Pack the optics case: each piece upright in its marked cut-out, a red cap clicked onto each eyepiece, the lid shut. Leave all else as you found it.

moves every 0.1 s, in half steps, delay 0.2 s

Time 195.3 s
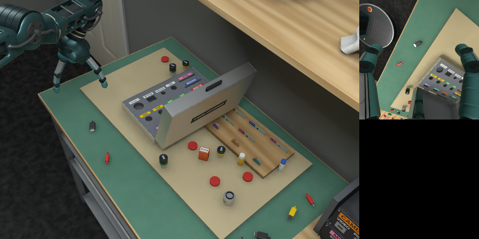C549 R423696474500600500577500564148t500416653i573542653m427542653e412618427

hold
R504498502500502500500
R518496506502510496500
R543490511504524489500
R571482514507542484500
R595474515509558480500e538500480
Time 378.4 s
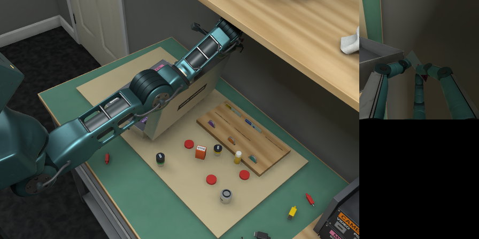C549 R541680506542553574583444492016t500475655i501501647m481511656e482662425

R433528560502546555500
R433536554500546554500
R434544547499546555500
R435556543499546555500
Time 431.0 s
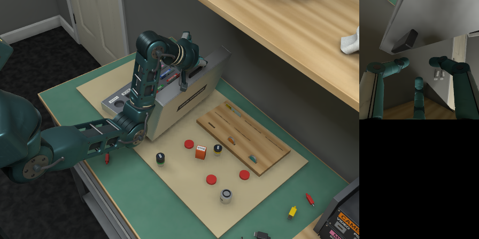C549 R514679486520547586417462540046t500469653i527516652m473516652e468705424

R563480478546528548500
R559488477543528551500
R555492476541528552500
R548500477537526553500
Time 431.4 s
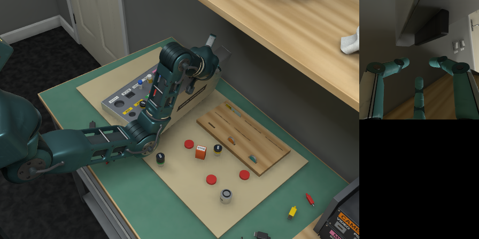C549 R527674482525526593444425536046t500469653i527516652m473516652e476704415

R542506477536526555500
R535512476534528556500
R528518477534528556500
R522524477532530556500
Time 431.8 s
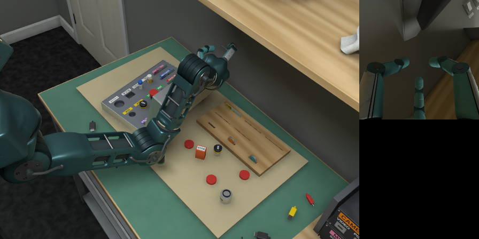C549 R536675477536513592484403520046t500469653i527516652m473516652e480705409

R517530477529530556500
R510536476527532558500
R504542473526534559500
R500546472523536559500
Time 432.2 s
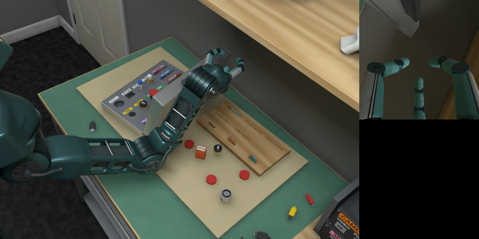C549 R540681472551511586525403498046t500469653i527516652m473516652e479709404

R496548473520536556500
R491550475517536556500
R490550473515536559500
R487552470513538561500
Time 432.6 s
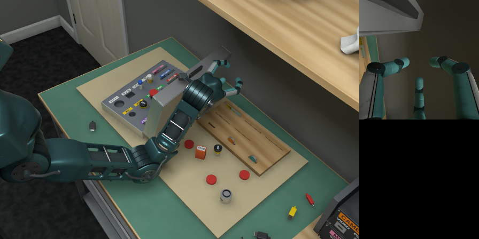C549 R540691466564523573558423474046t500469653i527516652m473516652e476715401

R484554470512540559500
R481556470509540559500
R480556472506540559500
R477558472503540559500
